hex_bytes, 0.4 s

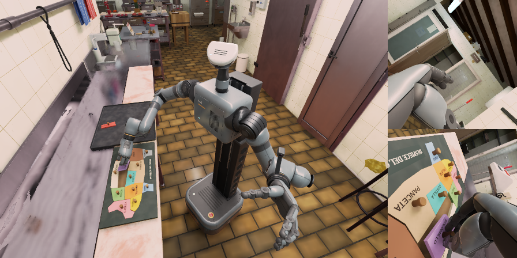R -411 816 648, -48 87 -13, 15 -7 -99, 6, tips 17 34 124, 24 57 124, 6 57 125, -14 43 56. L 160 438 189, -88 -17 -44, -46 12 88, 96, tips 17 13 122, 29 -106 123, 6 -107 125, -18 -107 121. Base. Camera 874, -1 66 75, 100 1 0

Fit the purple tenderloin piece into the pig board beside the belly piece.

8137FF824800800800FFF800800800800800800800800800800800800800800800800800800000800800800800800800800800800800800800800800800
